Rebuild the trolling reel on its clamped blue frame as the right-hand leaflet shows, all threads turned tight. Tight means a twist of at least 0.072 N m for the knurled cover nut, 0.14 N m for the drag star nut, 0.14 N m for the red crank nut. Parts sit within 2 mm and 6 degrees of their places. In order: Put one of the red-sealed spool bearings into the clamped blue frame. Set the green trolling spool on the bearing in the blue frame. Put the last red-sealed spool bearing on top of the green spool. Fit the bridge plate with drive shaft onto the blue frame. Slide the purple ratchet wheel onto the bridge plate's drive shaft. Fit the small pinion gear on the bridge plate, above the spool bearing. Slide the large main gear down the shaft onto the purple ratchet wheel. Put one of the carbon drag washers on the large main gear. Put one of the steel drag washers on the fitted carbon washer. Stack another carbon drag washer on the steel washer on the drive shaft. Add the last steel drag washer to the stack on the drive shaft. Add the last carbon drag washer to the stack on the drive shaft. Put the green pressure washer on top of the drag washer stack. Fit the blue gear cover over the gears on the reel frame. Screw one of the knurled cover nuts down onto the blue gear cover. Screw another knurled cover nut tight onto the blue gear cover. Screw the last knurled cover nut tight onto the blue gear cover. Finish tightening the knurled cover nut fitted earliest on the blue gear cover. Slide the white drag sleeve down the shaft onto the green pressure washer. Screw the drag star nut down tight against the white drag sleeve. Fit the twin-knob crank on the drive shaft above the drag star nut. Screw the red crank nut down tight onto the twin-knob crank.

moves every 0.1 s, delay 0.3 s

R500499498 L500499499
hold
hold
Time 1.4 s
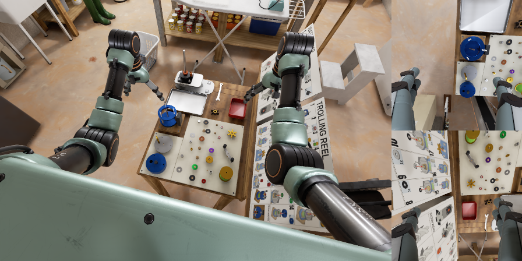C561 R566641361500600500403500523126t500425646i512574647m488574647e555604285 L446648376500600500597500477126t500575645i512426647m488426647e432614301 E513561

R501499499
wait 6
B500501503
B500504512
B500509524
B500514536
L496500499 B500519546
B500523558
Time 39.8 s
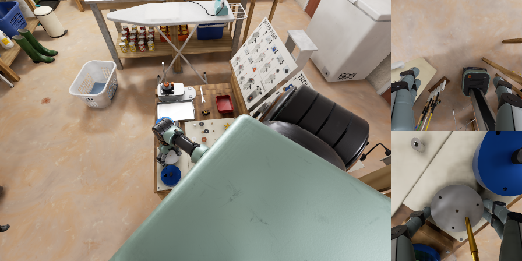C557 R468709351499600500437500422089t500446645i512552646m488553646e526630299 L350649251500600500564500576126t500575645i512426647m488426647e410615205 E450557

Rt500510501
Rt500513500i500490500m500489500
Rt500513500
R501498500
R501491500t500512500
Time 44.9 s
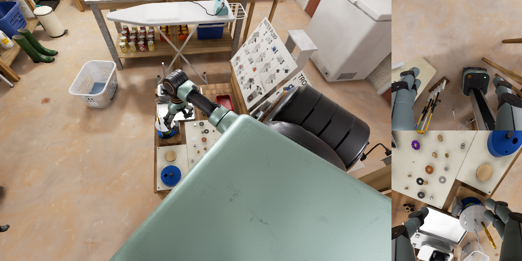C557 R487675376499600501414500448101t500440645i512558647m488558647e550620321 L350649250500600500564500576126t500575645i512426647m488426647e410615205 E450557

R550528484499513500500
R549532484500511500500
R542535486500506500500
R535538488500503500500
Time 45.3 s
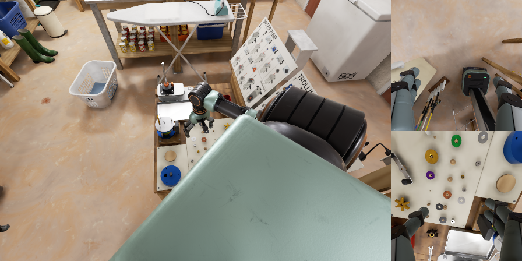C557 R509685369500600500405500469101t500440645i512558647m488558647e572612318 L350649251500600500564500576126t500575645i512426647m488426647e410615205 E450557

R522533492
R511524496
R504513498
R501504499
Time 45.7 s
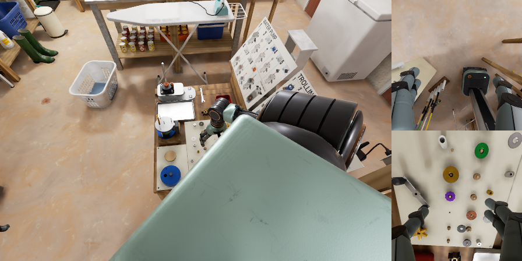C557 R525700364500600500402500478101t500440645i512558647m488558647e579611313 L349649251500600500564500576126t500575645i512426647m488426647e409615205 E450557

hold
hold
R500500499t500508500i500496500m500496500
R500502499t500515499i500488500m500488500
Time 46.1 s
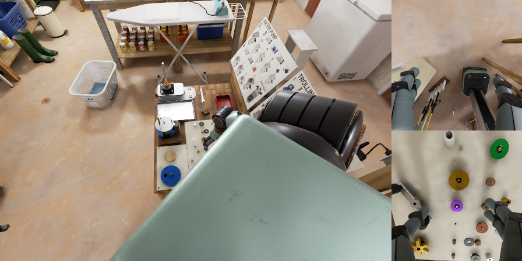C557 R527705363500600500403500478101t500440645i512558647m488558647e578612312 L349649251500600500564500576126t500575645i512426647m488426647e410615205 E450557

R500503499t500513500i500488500m500488500
R500503499i500488497m500488497
R501503499i500488491m500488491
R501503499t500503498i500487485m500486485
R500503498t500505494i500488487m500488487
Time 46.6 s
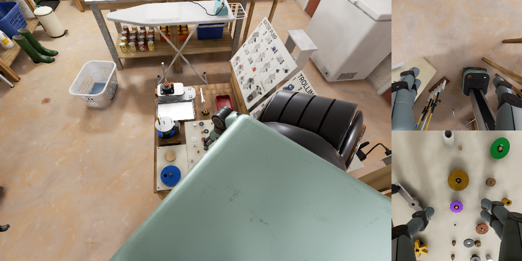C557 R526706363500600500403500478077t500453645i512547646m488548646e577613311 L349649251500600500564500576126t500575645i512426647m488426647e410615205 E450557

R500504498t500508491i500490493m500490493
R500506499t500512487i500497498m500497498
R500508499t500511489i500495499m500496499
R500506499t500508494
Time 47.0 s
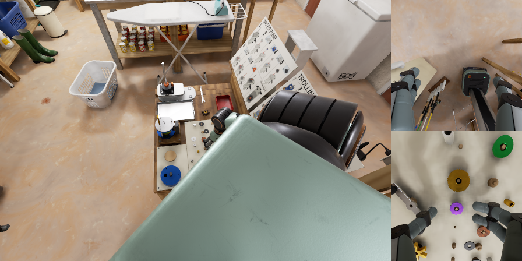C557 R526708363500600500403500478055t500458642i512531632m488531632e576614311 L349649251500600500564500576126t500575645i512426647m488426647e410615205 E450557

R501504499t500505498i500497500m500497500
R501501500t500494505i500499500
Rt500496503i500497499m500497499
R501499499500500499500t500503499i500499500m500499500
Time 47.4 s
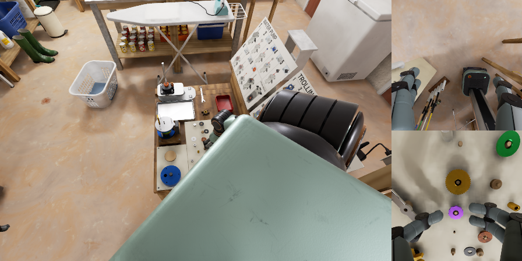C557 R526711363500600500403500478038t500471630i512526630m488526630e574616310 L349649251500600500564500576126t500575645i512426647m488426647e410615205 E450557

R501499499i500501500
R500499499500500500500m500501500
Rt500505499i500496500m500496500
Rt500512499i500488500m500488500
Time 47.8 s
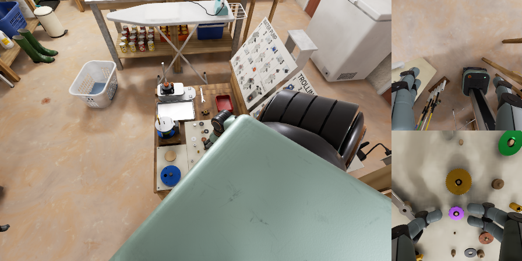C557 R526712363500600500403500478036t500471631i512524630m488524630e573616310 L349649251500600500564500576126t500575645i512426647m488426647e410615205 E450557

L501499499
Rt500509500i500490500m500490500
Rt500498500i500495500
Rt500496499i500500499m500499499
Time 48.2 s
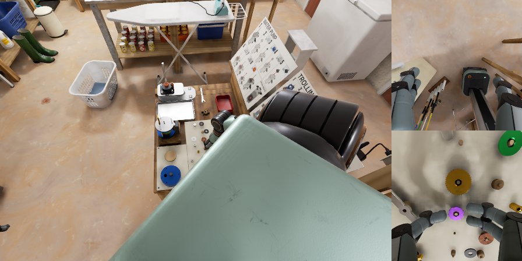C557 R526712363500600500403500478021t500480630i512518631m488518631e573616310 L349649251500600500564500576126t500575645i512426647m488426647e410615205 E450557

Rt500499497i500499498m500499498
Ri500500499m500500499
Rt500504499i500496499m500497499
Rt500503500
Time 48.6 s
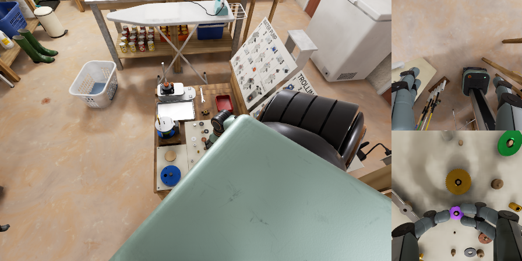C557 R526712363500600500403500478016t500480629i512513630m488513631e573616310 L350649251500600500564500576126t500575645i512426647m488426647e410615205 E450557

Ri500497500
Rt500502500i500498500m500498500
R501498499
R500493500t500502499
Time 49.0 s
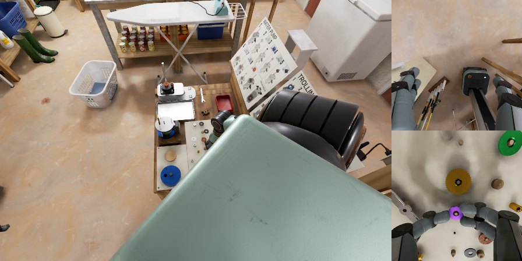C557 R526711363500600500403500478014t500481629i512512630m488512630e573616310 L350649251500600500564500576126t500575645i512426647m488426647e410615205 E450557

R497485500500499500500m500498499
R488476503500497500500t500504499i500496499m500497499
R477469506500494500500
R464466510500491500500
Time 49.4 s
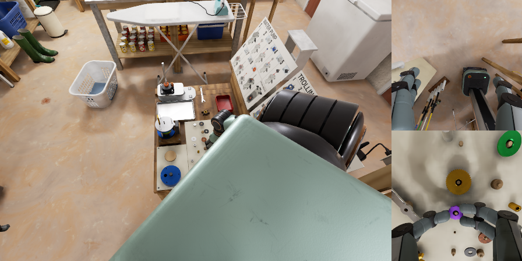C557 R526710363500600500403500477014t500481629i512512631m488512630e575615311 L350649251500600500564500576126t500575645i512426647m488426647e410615205 E450557

R456465511500489500500
R451465513500487500500i500497499
R451466513500485500500
R451468513500485500500
